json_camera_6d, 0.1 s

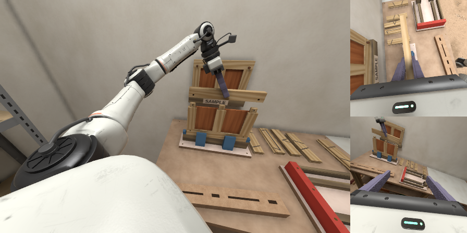R 438 215 -104, 18 -18 97, 98 -8 -20, 128. L 232 -107 537, 49 78 39, -19 54 -82, 22. Base. Head 57 33. Camera 543, 0 -84 -55
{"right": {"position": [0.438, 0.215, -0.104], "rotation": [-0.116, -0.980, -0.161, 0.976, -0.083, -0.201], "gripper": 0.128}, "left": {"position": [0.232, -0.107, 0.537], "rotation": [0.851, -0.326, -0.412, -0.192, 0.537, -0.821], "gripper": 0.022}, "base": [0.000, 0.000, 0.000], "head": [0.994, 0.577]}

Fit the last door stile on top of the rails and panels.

{"right": {"position": [0.438, 0.215, -0.104], "rotation": [-0.116, -0.980, -0.161, 0.976, -0.083, -0.201], "gripper": 0.128}, "left": {"position": [0.231, -0.091, 0.547], "rotation": [0.850, -0.329, -0.412, -0.191, 0.536, -0.822], "gripper": 0.000}, "base": [0.000, 0.000, 0.000], "head": [0.994, 0.577]}
